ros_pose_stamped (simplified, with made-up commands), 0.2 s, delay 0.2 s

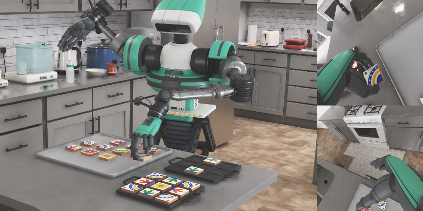R 415 -318 420, 77 23 -59, 4 -95 -31, 96, tips 15 -12 123, 21 106 124, 4 106 125, -13 107 122, -28 104 102. L 621 97 63, 2 0 -100, -98 18 -2, 46, tips 15 -16 124, 24 -77 126, 7 -77 125, -10 -41 57, -22 -41 51. Base. Camera 2230 836 632, -90 -38 -21, -39 92 3
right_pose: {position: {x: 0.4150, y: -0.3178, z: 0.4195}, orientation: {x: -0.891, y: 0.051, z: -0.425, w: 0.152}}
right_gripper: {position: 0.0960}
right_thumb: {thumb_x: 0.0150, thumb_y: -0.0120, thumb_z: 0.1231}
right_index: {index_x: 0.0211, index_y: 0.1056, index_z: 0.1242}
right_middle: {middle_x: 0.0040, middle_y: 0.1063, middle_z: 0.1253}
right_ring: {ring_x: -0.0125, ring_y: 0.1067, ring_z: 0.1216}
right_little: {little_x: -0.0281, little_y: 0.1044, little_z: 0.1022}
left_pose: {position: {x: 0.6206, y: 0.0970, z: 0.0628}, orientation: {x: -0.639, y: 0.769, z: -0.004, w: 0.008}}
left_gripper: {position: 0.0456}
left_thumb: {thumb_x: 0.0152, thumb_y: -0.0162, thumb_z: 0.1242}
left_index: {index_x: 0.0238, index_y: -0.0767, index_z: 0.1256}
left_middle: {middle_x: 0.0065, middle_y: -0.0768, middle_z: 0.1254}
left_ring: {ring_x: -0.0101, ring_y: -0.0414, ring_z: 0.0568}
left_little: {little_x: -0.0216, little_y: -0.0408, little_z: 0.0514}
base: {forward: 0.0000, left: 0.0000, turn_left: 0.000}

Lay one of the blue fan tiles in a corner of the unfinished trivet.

right_pose: {position: {x: 0.4149, y: -0.3178, z: 0.4196}, orientation: {x: -0.891, y: 0.051, z: -0.425, w: 0.152}}
left_pose: {position: {x: 0.6014, y: 0.2193, z: 0.0619}, orientation: {x: -0.636, y: 0.772, z: -0.004, w: 0.001}}
left_gripper: {position: 0.0310}
left_thumb: {thumb_x: 0.0160, thumb_y: -0.0277, thumb_z: 0.1225}
left_index: {index_x: 0.0233, index_y: -0.0713, index_z: 0.1251}
left_middle: {middle_x: 0.0064, middle_y: -0.0709, middle_z: 0.1240}
left_ring: {ring_x: -0.0103, ring_y: -0.0436, ring_z: 0.0557}
left_little: {little_x: -0.0216, little_y: -0.0418, little_z: 0.0504}
base: {forward: 0.0000, left: -0.0002, turn_left: 0.000}
